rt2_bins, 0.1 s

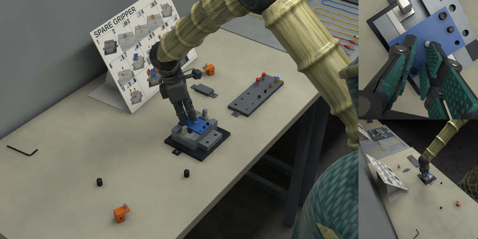R 760 -295 85, -21 -21 -96, -71 71 0, 16. Base. Camera -110 747 1164, 51 -59 -63, -75 -66 0

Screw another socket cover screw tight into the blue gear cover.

0 130 127 128 128 128 171 218 128 128 128
